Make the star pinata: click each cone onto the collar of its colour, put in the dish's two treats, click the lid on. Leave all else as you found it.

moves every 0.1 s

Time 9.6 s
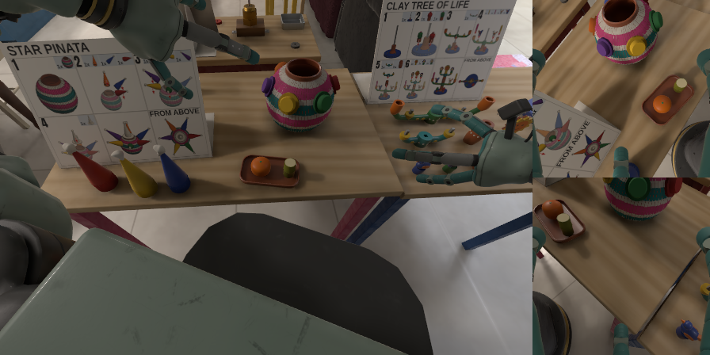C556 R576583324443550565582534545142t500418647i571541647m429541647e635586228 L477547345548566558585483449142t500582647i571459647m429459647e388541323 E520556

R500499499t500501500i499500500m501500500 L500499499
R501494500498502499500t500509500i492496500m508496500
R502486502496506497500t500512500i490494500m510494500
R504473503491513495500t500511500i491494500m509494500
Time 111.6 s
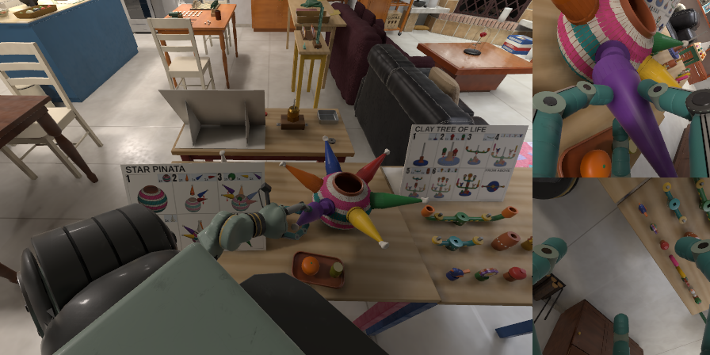C547 R634563299500600500592500538110t500437647i555531647m446531647e615509231 L527638343583536542539408501033t500526646i515491643m475485646e422633278 E543547

Lt499490496i502499501m510513494
Lt499490496
Lt499490496
L500499499500501499500
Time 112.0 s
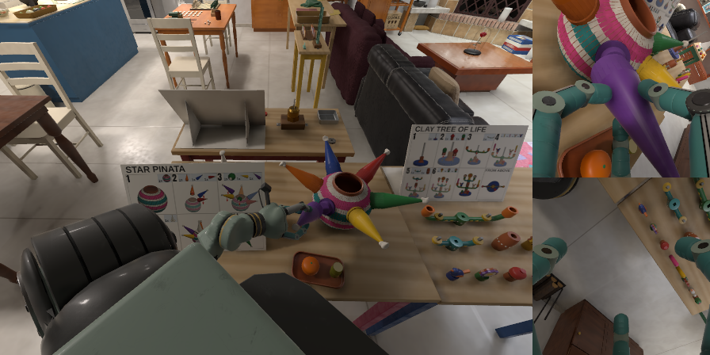C547 R634563299500600499592500538110t500437647i555531647m446531647e615509231 L527638343583536542539408501034t500527646i516491643m475485646e422634278 E543547

L500500500499503499500
L501501502499505498500t500493497m507508497
L501501503499506497500
L502501504499507496500
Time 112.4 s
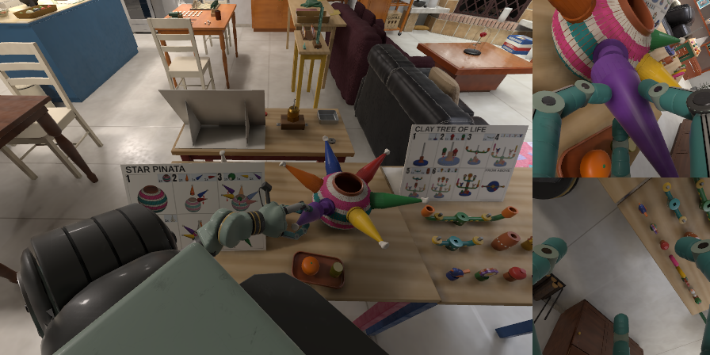C547 R634563299500600500592500538110t500437647i555531647m446531647e615509231 L527638344586535538537407500034t500527646i517490644m475484646e420632281 E543547

L502502505499507496500t500491497i498501499m509510496
L503502505499508496500t500490496i496502498m511511495
L503502505499507496500t500489496m511513494
L503502505499507496500t500488495i495503497m513514493
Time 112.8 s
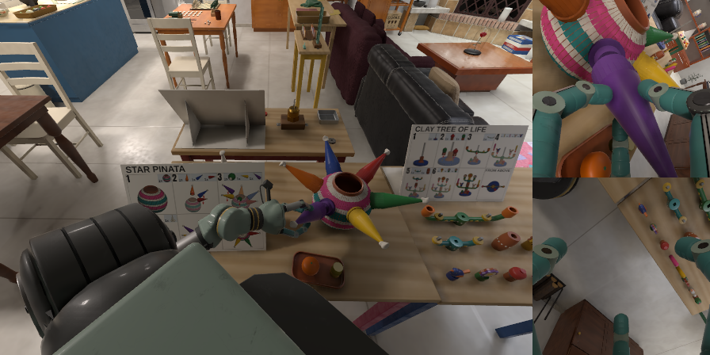C547 R634563299500600499592500538110t500437647i555531647m446531647e615509231 L528639345590531531533406498033t500526646i515491643m475485646e417629288 E543547

L503502505499506496500t500486495i493504497m515515492
L505503506500505496500i494503497
L507504507i495503498
L509505508500502499500m514516492
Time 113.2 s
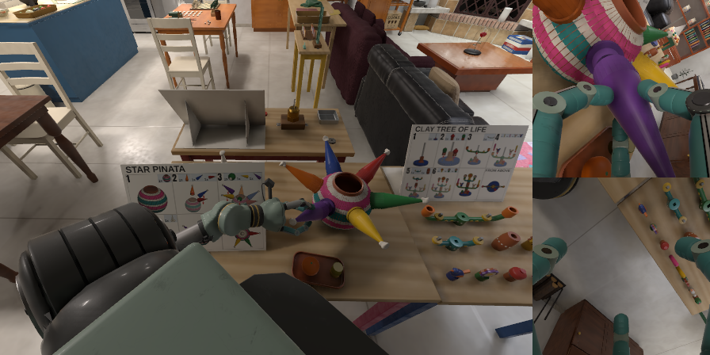C547 R634563299500600499592500538110t500437647i555531647m446531647e615509231 L530641347592528526530405497032t500526646i514491642m475485646e415626295 E543547

L510505508t500491497i501499501m510513495
L510505508
L510505508
L510505507
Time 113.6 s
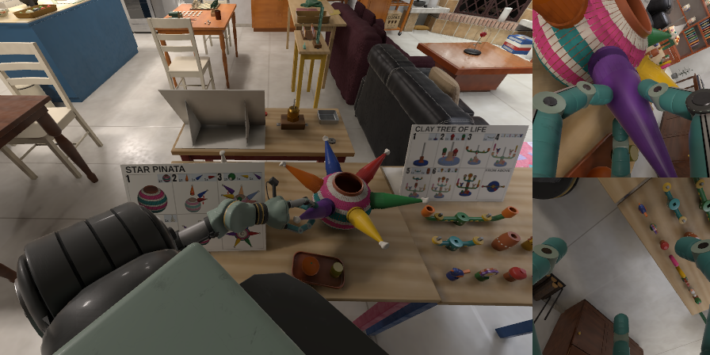C547 R634563299500600499592500538110t500437647i555531647m446531647e615509231 L533643350593528525530405497033t500527646i515491643m475485646e418626298 E543547

L510505507
L508503506
hold
L503501502t500488495i499501499m511514494
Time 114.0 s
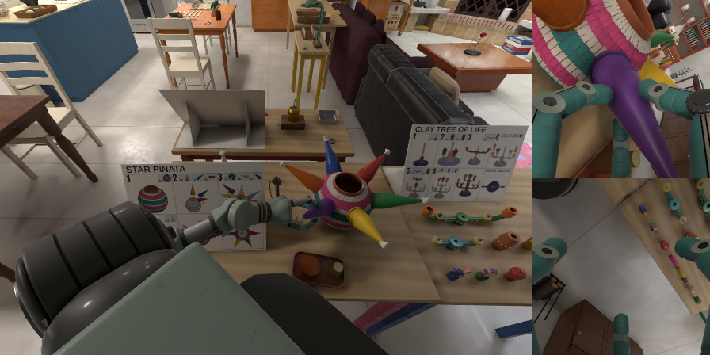C547 R634563299500600500592500538110t500437647i555531647m446531647e615509232 L536644351593528525530405497033t500527646i515491643m475485646e420627301 E543547

Lt499487495i497503498m513515493
Lt499486494i495504497m515516492
Lt499487495
Lm514515493
Li496502498
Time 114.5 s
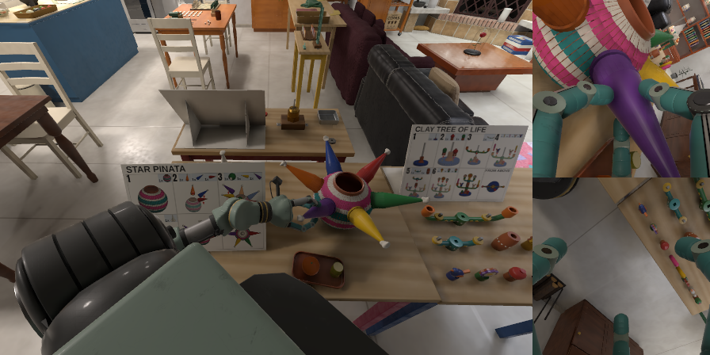C547 R634563299500600499592500538110t500437647i555531647m446531647e615509232 L536644352593528525530405497033t500527646i515492642m475486646e421627301 E543547

Lt500492497i497501499m509509496
L500500500t500499500i499500500m502502500
L498498498t500501500i501499500m499499500
L492495493t500502500i503498500m498499500
L483489485t500503500i504498501m497498500
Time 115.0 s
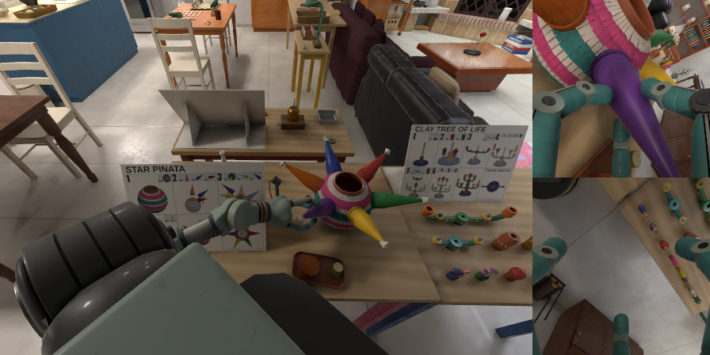C547 R634563299500600499592500538110t500437647i555531647m446531647e615509231 L535643351593528525530405497037t500530646i516491642m473485646e420627300 E543547

L472482475t500506500i509495502m495497500
L463476468t500514500i518490503m488493500
L460474465501501500500t500521500i525485503m481489500
L465474467504504502500t500521500i524486502m482489500
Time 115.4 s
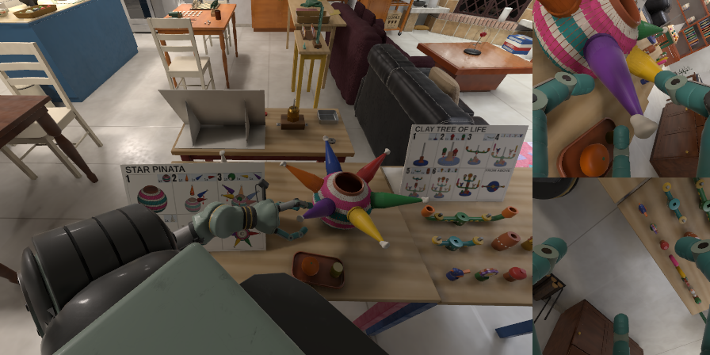C547 R634563299500600500592500538110t500437647i555531647m446531647e615509231 L524637342592529525530405497075t500547647i536479646m458476646e410623293 E543547

L478478473508508505500i517490501m489493500
L494482480513515509500t500506500
L509487487520522513500
L517491490527529517500
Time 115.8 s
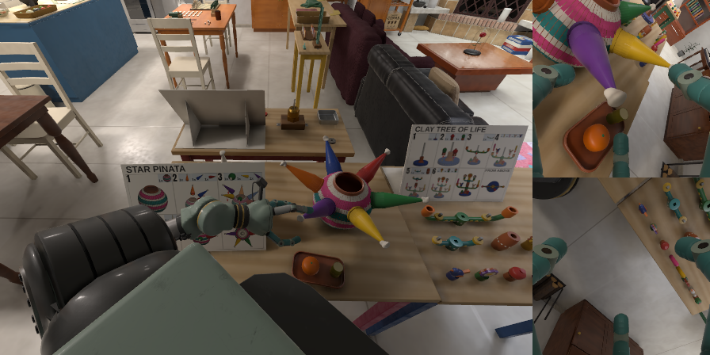C547 R634563299500600499592500538110t500437647i555531647m446531647e615509232 L522632336593534515537410478097t500557647i548472647m451472646e403615297 E543547

L517493491534535520500
L511496490539539521500
L503499490542541520500
L497501489544542517500
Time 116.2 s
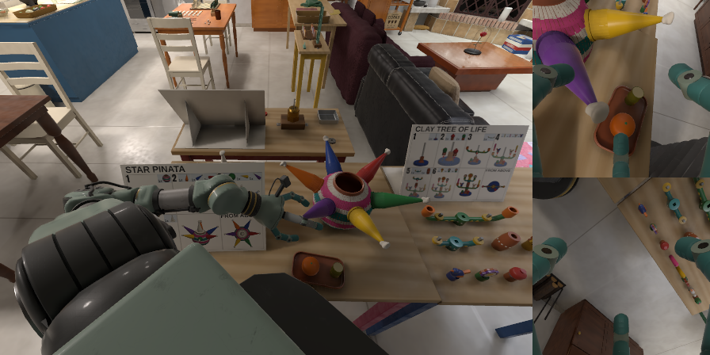C547 R634563299500600499592500538110t500437647i555531647m446531647e615509231 L526632332586551497535436431097t500557647i549472647m451472646e405601321 E543547

L493501488546542512500
L491500486547543508500
L491497484548543505500
L491495483548543503500
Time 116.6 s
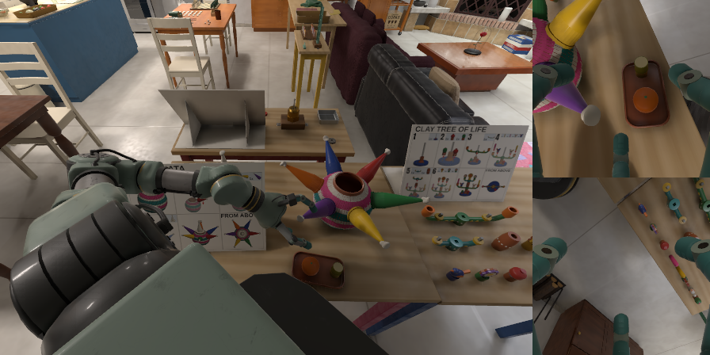C547 R634563299500600499592500538110t500437647i555531647m446531647e615509231 L523633328577562488501481402097t500557647i549472647m451472646e408588334 E543547

L493495482546541502500
L495500483542538501500
L499509484536533501500
L502518486529527501500
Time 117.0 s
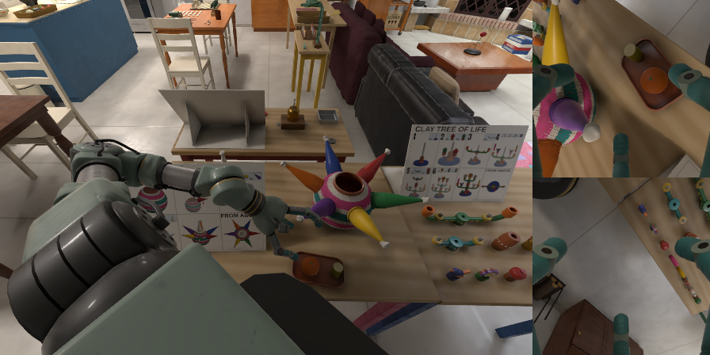C547 R634563299500600499592500538110t500437647i555531647m446531647e615509231 L522634324572569488463523410097t500557647i549472647m451472646e410583338 E543547

L506526489520519501500
L507526492512512500500
L505519495506506500500
L503510496
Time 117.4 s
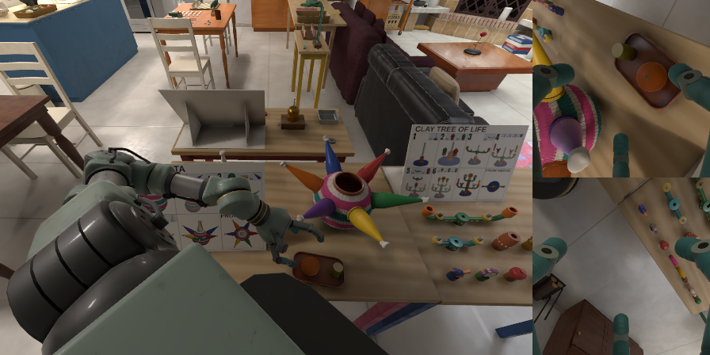C547 R634563299500600499592500538110t500437647i555531647m446531647e615509231 L524641322570570488451535420097t500557647i549472647m451472646e413589337 E543547

hold
hold
hold
hold
L503509498t500494500i496502500m505503500
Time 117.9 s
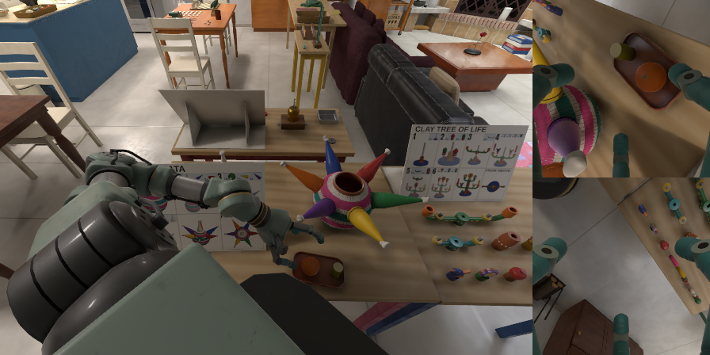C547 R634563299500600499592500538110t500437647i555531647m446531647e615509231 L524642321570571488451535420097t500557647i549472647m451472646e414590337 E543547

L506521497
L511537496i496502500
L514549495501500500500t500497500i496503500m505503500
L516556494t500496500i496503500
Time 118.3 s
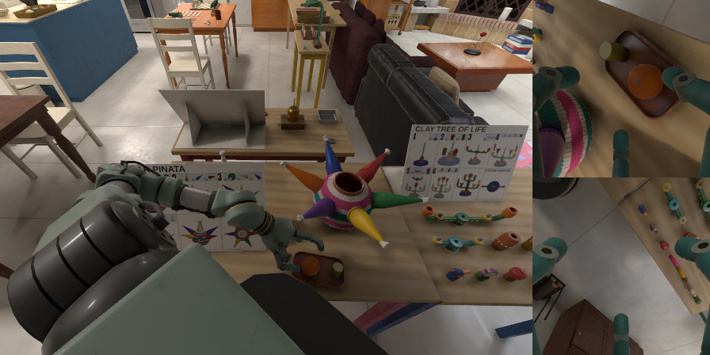C547 R634563299500600499592500538110t500437647i555531647m446531647e615509231 L527653321570570488451535420084t500550647i544475647m457475646e416596335 E543547

L516557494t500496500i496503500m504503500
L514549494t500495500i496502500m504503500
L511538495t500495500i496502500m504503500
L507523496t500495500i496502500m504502500
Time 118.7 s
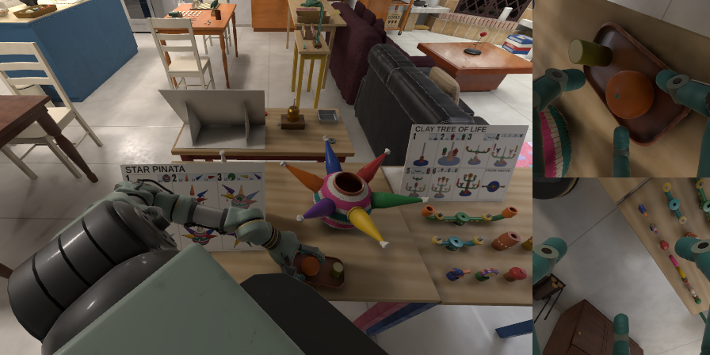C547 R634563299500600499592500538110t500437647i555531647m446531647e615509231 L531668319570570488451535420073t500544647i539477647m462478646e422607331 E543547

L503512497t500495500i495502500m504502500
Lt500495500i496502500m504502500
L500501499t500495500i495503500m504502500
Lt500495500i495503500m504502500
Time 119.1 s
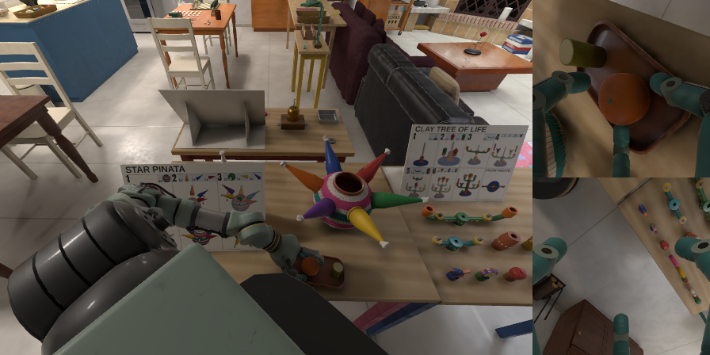C547 R634563299500600499592500538110t500437647i555531647m446531647e615509231 L532670319570571488451536420062t500538647i534480647m466480646e423609330 E543547

Lt500495500i495503500m504502500
Lt500495500i495503500m504502500
Lt500495500i495503500m504502500
Lt500495500i495503500m504502500
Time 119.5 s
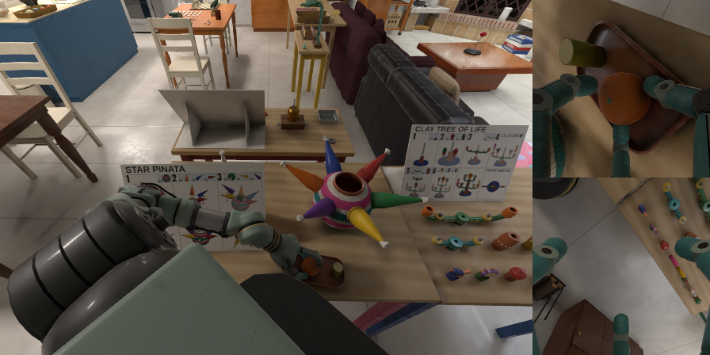C547 R634563299500600499592500538110t500437647i555531647m446531647e615509231 L532670319570571488451536420050t500532647i528483647m470482647e423609330 E543547

Lt500495500i495503500m504503500
Lt500501500i495503500m499500500
Lt500501500i495503500m499500500
Li495503500
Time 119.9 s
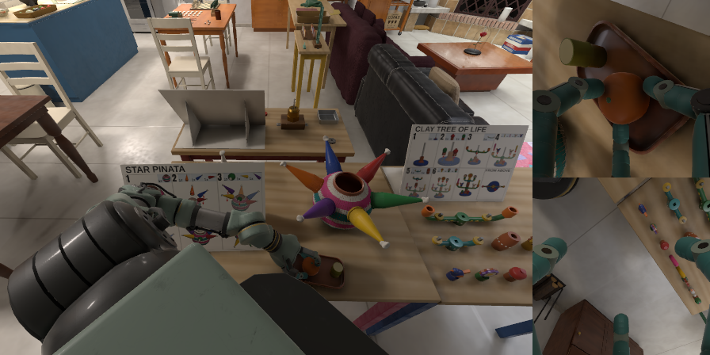C547 R634563299500600499592500538110t500437647i555531647m446531647e615509231 L532670319570571488451536420046t500532647i523487647m470482647e423609330 E543547

Li495503500
Lt500499500i499501500m501501500
Lt500495498i495503497m505504498
Lt500492498i491505496m510506497
Lt500490497i489507495m512507496
L499497499
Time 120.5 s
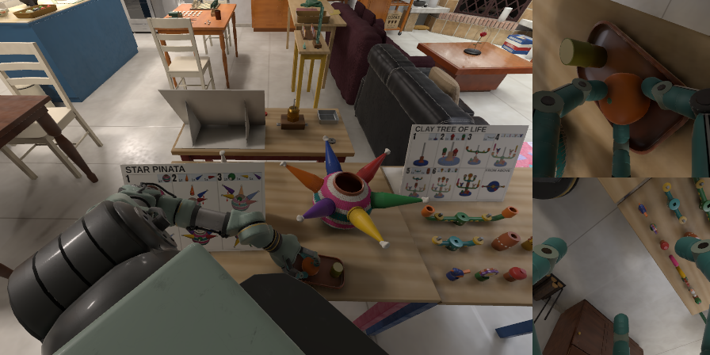C547 R634563299500600499592500538110t500437647i555531647m446531647e615509231 L532670319570571488451536420041t500530646i520488646m471483646e423609330 E543547

L499488499
L500476499
L501460498500500501500
L503448496499500501500
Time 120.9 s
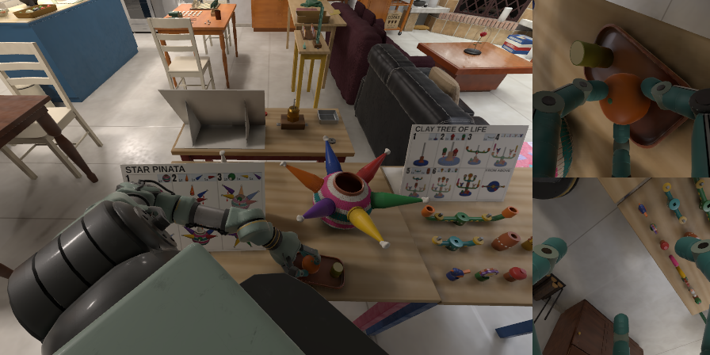C547 R634563299500600499592500538110t500437647i555531647m446531647e615509231 L532665319570571488451535420041t500530646i520489646m472484646e422607331 E543547

L509440490495499503500
L516437484491499506500
L522440484489498507500
L527446492490498508500
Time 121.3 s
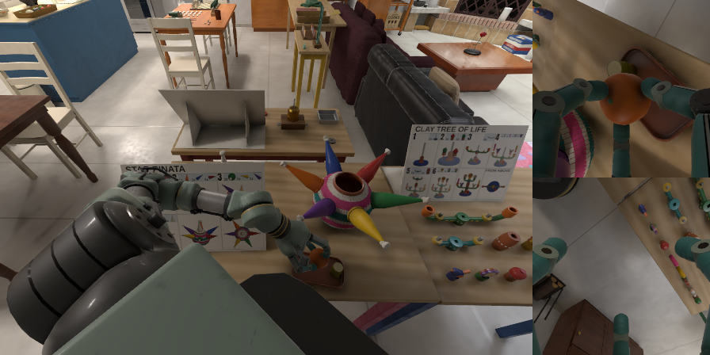C547 R634563299500600499592500538110t500437647i555531647m446531647e615509231 L536647316567573484451528418040t500530646i520489646m472484646e427603337 E543547

L530455510494497508500
L534461531498497507500
L536465551503496506500
L538467566505495506500
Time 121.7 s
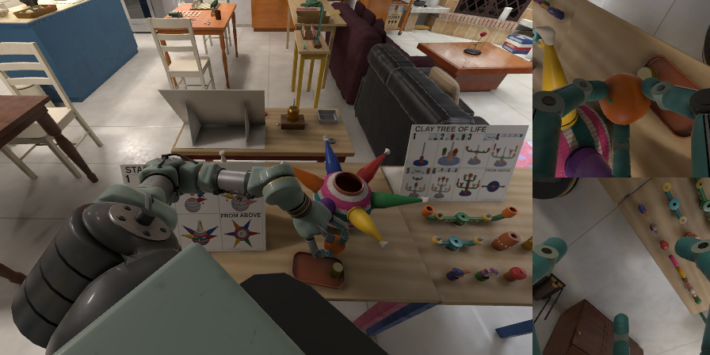C547 R634563299500600499592500538110t500437647i555531647m446531647e615509231 L545635322561577483451520415040t500530646i520489646m472484646e440599345 E543547

L537467574507493505500e545475524
L536466578508491506500e545474522
L534465579508490507500
L531466577507490508500
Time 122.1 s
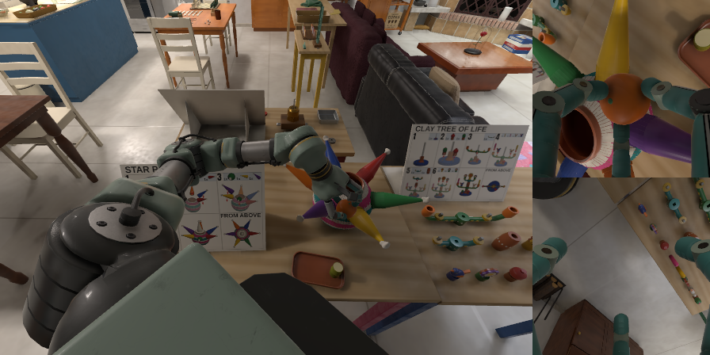C547 R634563299500600499592500538110t500437647i555531647m446531647e614508230 L556626346557582494457523413040t500530646i520489646m472484646e453591352 E543547

L527472571505491509500m511505496
L522481561504492509500
L517497547502494507500
L512511535502495506500
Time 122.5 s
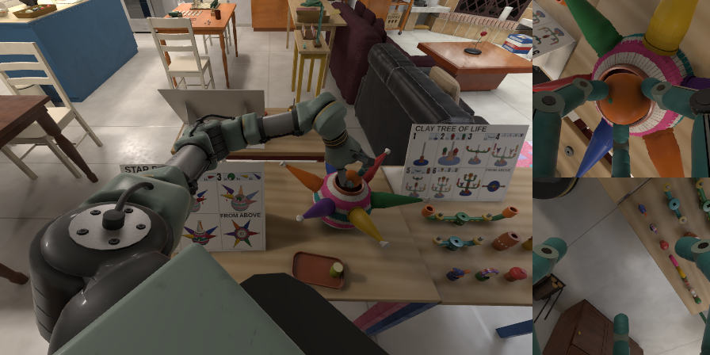C547 R634563299500600499592500538110t500437647i555531647m446531647e614508230 L564620366550587502462523411040t500530646i520489646m472484646e465582356 E543547

L507521521
L504522512
L501521505
L500518502
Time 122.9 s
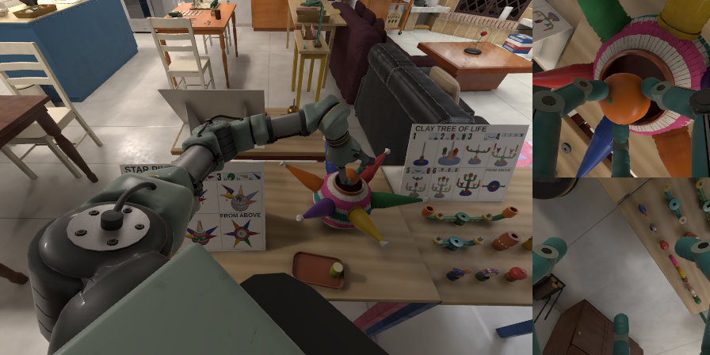C547 R634563298500600499592500538110t500437647i555531647m446531647e614508230 L566626372547588504464523410040t500530646i520489646m473484646e469583356 E543547

L500512500
hold
hold
Li490504496m510505497
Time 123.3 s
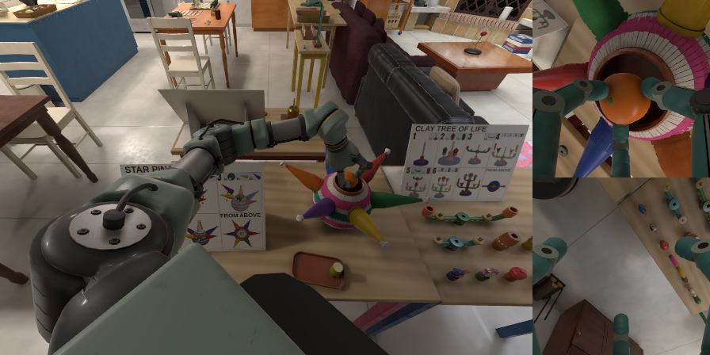C547 R634563298500600500592500538110t500437647i555531647m446531647e614508230 L566630372547588504464523410040t500530646i520489646m473484646e469585355 E543547

hold
hold
Lt500496499i495503498m505503499
L500497499t500501500i500501500m501500500
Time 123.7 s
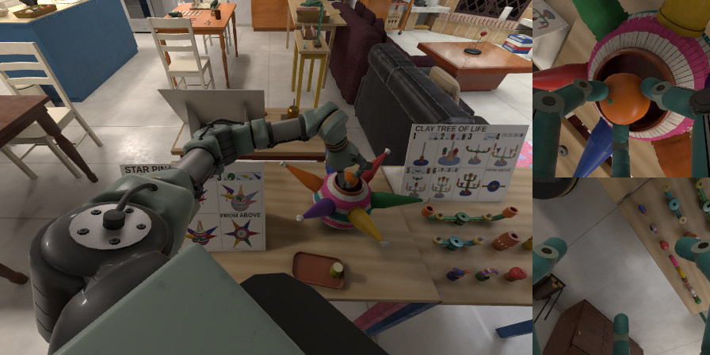C547 R634563299500600499592500538110t500437647i555531647m446531647e614508230 L566630372547588504464523410040t500529646i519488646m472483646e469585355 E543547

L500496499t500502500i502500500m499499500
L500494499t500503500i503499500m498499500
L499488499t500508500i512493500m492496500
L499479499t500515500i519489500m485492500e505493502
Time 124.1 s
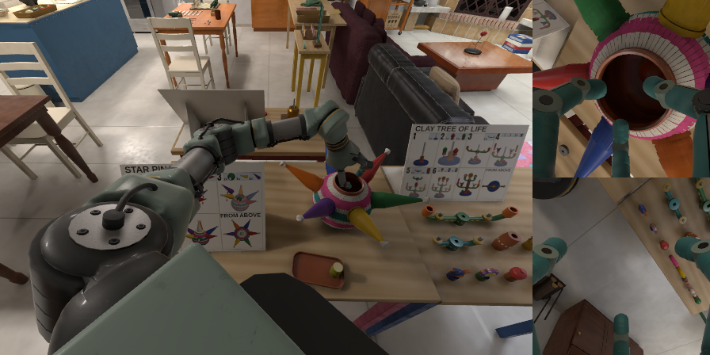C547 R634563299500600499592500538110t500437647i555531647m446531647e614508230 L566629372547588504464523410048t500534647i524487646m470482646e469584355 E543547

L499469498t500516500i519488500m485492500
L499463496500500501500i513492500m491495500
L499466488500502504500m497499500
L498475478500505507500
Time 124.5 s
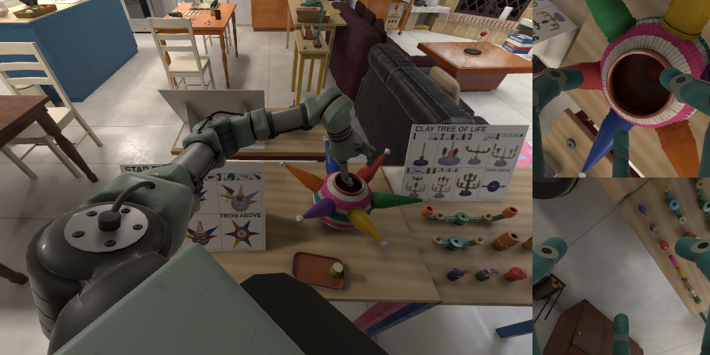C547 R634563299500600499592500538110t500437647i555531647m446531647e614508230 L566620372546589504463523410082t500549647i542476647m457475646e470580357 E543547

L497488461499509511500
L496499445498513515500
L493508430497517519500
L490513420496520521500e536493496
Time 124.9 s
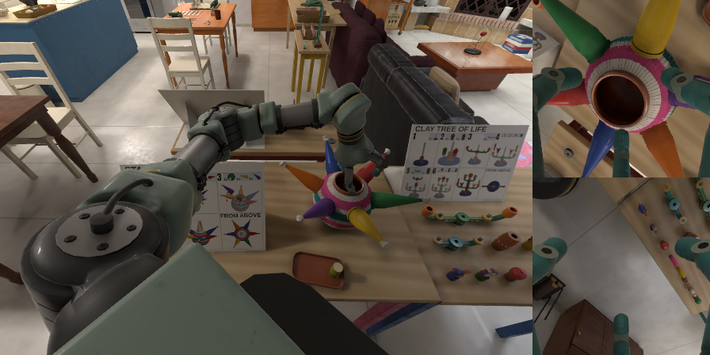C547 R634563299500600499592500538110t500437647i555531647m446531647e614508230 L565618358534594498451516415083t500549647i542476647m457475646e475575358 E543547

L486515415496523523500
L482516415497524524500
L481514421500523523500
L480516431502521521500
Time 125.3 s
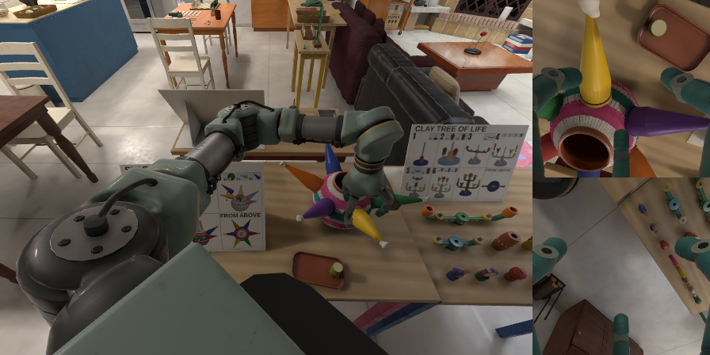C547 R634563299500600499592500538110t500437647i555531647m446531647e614508230 L559623332509599490430499429083t500549647i542476647m457475646e486572356 E543547

L482522446503517517500
L485531460502513513500
L489536474501509509500
L492537484e510515492
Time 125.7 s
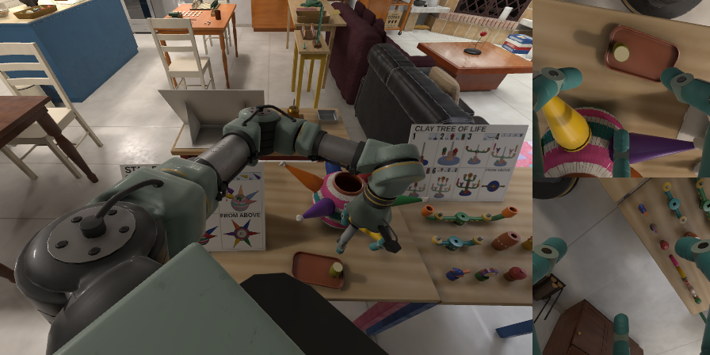C547 R634563299500600500592500538110t500437647i555531647m446531647e614508231 L554631318492599493420489441083t500549647i542476647m457475646e495573353 E543547

L495527492
hold
hold
hold
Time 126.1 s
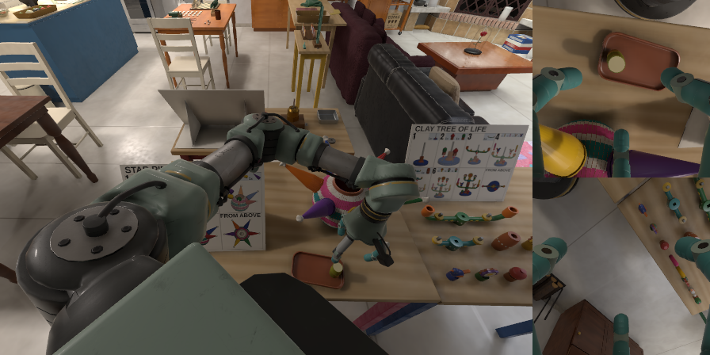C547 R634563299500600499592500538110t500437647i555531647m446531647e614508230 L553638316490599493419488442083t500549647i542476647m457475646e496576352 E543547

hold
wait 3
L498499500
hold
hold
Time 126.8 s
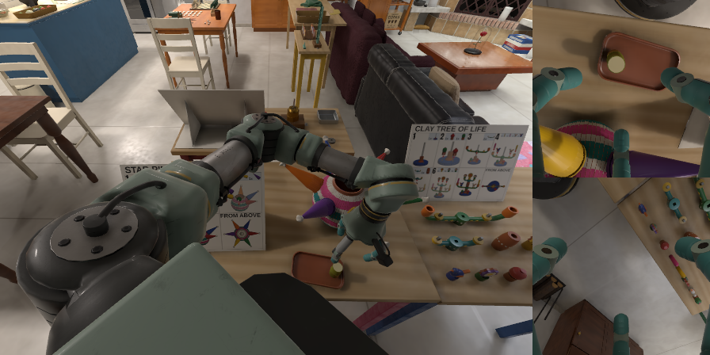C547 R634563299500600500592500538110t500437647i555531647m446531647e614508230 L553639316490599493419488442083t500549647i542476647m457475646e496576352 E543547

hold
hold
L499507499t500495500i496502500m505502500
L499518499
L498532498t500495500i496502500m504502500
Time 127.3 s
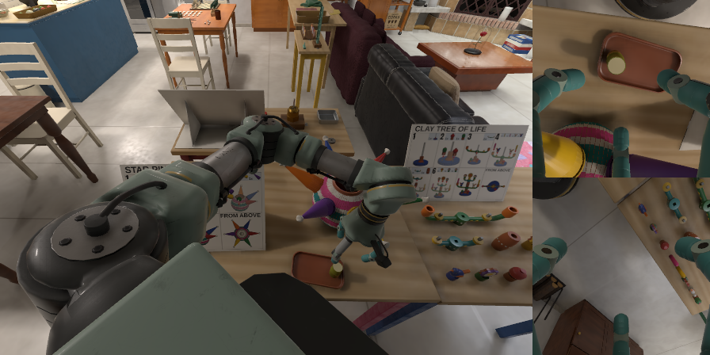C547 R634563299500600500592500538110t500437647i555531647m446531647e614508230 L553641316490599493419488442075t500545647i540477647m461477646e496577352 E543547

L498542497t500495500i496503500m504503500
L497550496t500495500i496503500m504503500
L497553496t500495500i496503500m504503500e501526489
L497554496t500495500i496502500m504502500
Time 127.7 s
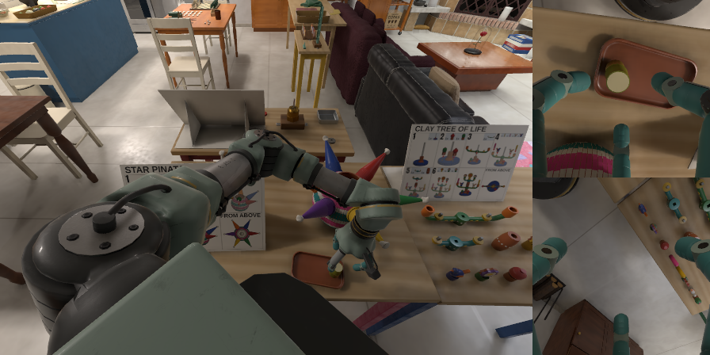C547 R634563299500600500592500538110t500437647i555531647m446531647e614508230 L552656316489599493419487442064t500540647i535480647m465480646e495585349 E543547

L498550497t500495500i495502500m504502500
L498542497t500495500i495502500m504502500
L498532498t500495500i495502500m504502500
L498519498t500495500i496503500m504502500
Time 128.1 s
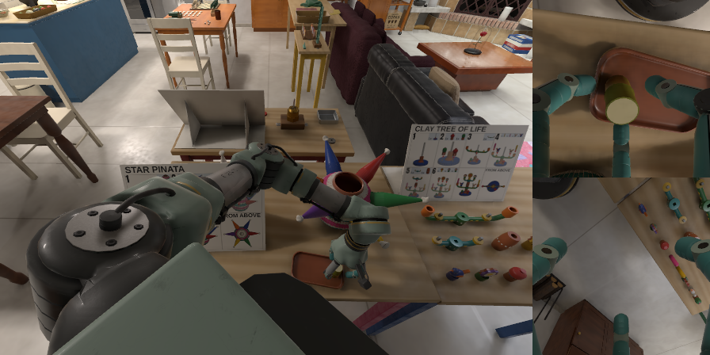C547 R634563299500600500592500538110t500437647i555531647m446531647e614509230 L552669315490599493419487442053t500533647i530482647m469482647e495591346 E543547

Lt500495500i496503500m504502500
Lt500495500i496503500m504502500
Lt500495500i496502500m504502500
Lt500495500i495502500m504502500
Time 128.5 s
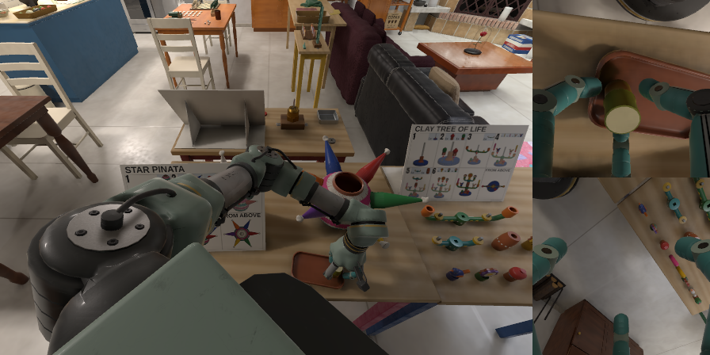C547 R634563299500600500592500538110t500437647i555531647m446531647e614509230 L552671315490599493419488442042t500527647i525485647m474485646e495593345 E543547

Lt500495500i496502500m504503500
Lt500495500i496503500m504503500
L499499500t500495500i496503500m504503500
Lt500495500i496503500m504502500
